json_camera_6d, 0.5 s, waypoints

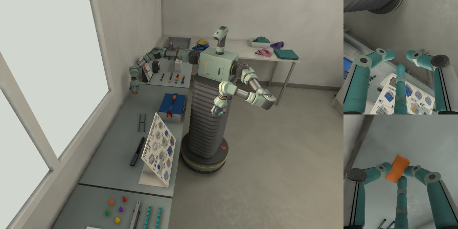R -361 -225 2006, -2 78 62, 100 3 -1, 20, tips 0 -27 147, 11 8 148, -10 9 147. L 334 -12 1473, -11 70 70, 85 44 -31, 24, tips 0 20 147, 18 -10 147, -18 -10 147. Base. Camera 1143, 2 -78 -63
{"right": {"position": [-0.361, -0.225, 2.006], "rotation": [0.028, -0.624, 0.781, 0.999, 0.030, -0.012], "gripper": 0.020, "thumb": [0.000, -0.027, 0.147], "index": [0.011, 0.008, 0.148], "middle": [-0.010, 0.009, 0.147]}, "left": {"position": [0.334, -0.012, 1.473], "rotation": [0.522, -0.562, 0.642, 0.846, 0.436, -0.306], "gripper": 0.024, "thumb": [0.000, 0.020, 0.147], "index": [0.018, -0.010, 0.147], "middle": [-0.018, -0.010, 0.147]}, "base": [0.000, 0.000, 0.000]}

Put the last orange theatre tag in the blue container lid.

{"right": {"position": [-0.251, -0.172, 1.861], "rotation": [0.086, -0.620, 0.780, 0.996, 0.060, -0.062], "gripper": 0.005, "thumb": [0.000, -0.014, 0.142], "index": [0.010, -0.001, 0.146], "middle": [-0.008, 0.002, 0.145]}, "left": {"position": [0.333, -0.012, 1.473], "rotation": [0.522, -0.562, 0.642, 0.846, 0.437, -0.306], "gripper": 0.024, "thumb": [0.000, 0.019, 0.147], "index": [0.017, -0.011, 0.147], "middle": [-0.018, -0.010, 0.147]}, "base": [0.000, 0.000, 0.000]}
